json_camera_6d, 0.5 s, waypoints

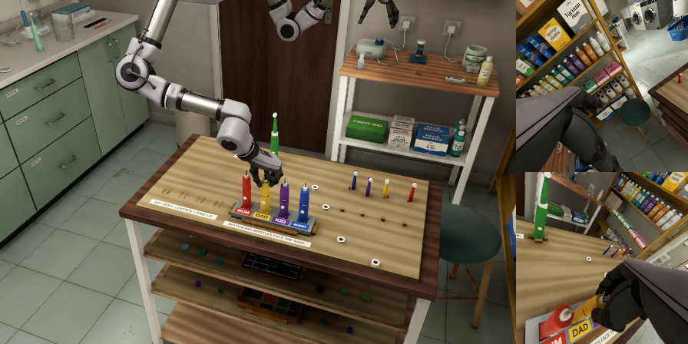R 22 31 1346, -1 82 58, 93 -20 31, 19, tips 15 30 124, 22 65 125, 5 62 125, -11 40 60, -27 38 55. L 431 -542 1615, 0 82 58, -94 -20 28, 96, tips 15 12 123, 26 -105 124, 5 -106 125, -16 -106 122, -40 -102 103. Base. Camera 953, 0 -82 -58
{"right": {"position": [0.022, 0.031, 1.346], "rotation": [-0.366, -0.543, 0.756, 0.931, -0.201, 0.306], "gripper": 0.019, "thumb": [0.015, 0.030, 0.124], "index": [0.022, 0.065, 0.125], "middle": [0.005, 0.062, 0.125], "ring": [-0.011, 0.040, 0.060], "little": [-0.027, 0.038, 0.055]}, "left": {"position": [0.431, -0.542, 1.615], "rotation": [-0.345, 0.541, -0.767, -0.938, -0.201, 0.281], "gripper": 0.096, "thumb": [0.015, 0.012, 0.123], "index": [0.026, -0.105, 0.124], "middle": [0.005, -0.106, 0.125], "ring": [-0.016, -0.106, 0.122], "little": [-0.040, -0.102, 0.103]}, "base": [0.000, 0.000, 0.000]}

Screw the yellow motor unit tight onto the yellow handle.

{"right": {"position": [0.023, 0.030, 1.348], "rotation": [0.662, -0.438, 0.608, 0.749, 0.382, -0.541], "gripper": 0.004, "thumb": [0.016, 0.040, 0.121], "index": [0.021, 0.058, 0.123], "middle": [0.005, 0.057, 0.123], "ring": [-0.011, 0.041, 0.057], "little": [-0.027, 0.039, 0.051]}, "left": {"position": [0.431, -0.542, 1.616], "rotation": [-0.345, 0.543, -0.766, -0.939, -0.201, 0.281], "gripper": 0.096, "thumb": [0.015, 0.012, 0.123], "index": [0.026, -0.105, 0.124], "middle": [0.005, -0.106, 0.125], "ring": [-0.016, -0.106, 0.122], "little": [-0.040, -0.102, 0.103]}, "base": [0.000, 0.000, 0.000]}
